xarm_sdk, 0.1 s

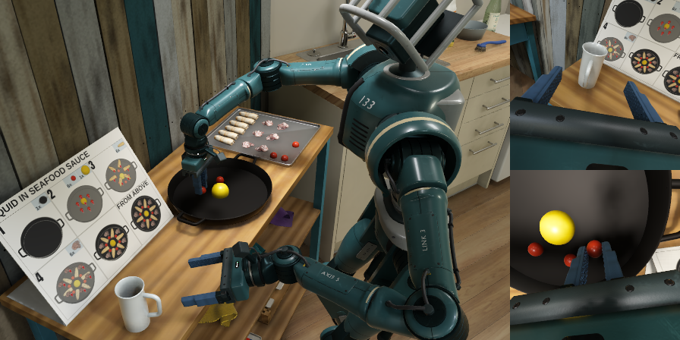R 540 -98 56, -1 0 -100, 34 94 -1, 22. L 496 339 135, 97 2 -25, 2 -100 1, 94. Base. Camera 334 1002 871, 3 -83 -56, -100 -4 -1
right.set_servo_cartesian([540.3, -97.6, 56.4, -179.6, -0.6, 160.4])
right.set_gripper_position(172)
left.set_servo_cartesian([496.2, 339.1, 135.0, 177.5, -75.4, 3.5])
left.set_gripper_position(726)
base.move(0.0, 0.0, 0.0)

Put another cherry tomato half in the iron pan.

right.set_servo_cartesian([543.8, -97.1, 27.9, -179.8, -0.1, 160.7])
right.set_gripper_position(125)
left.set_servo_cartesian([496.0, 338.9, 135.2, 177.5, -75.5, 3.4])
base.move(-0.1, 0.0, 0.0)
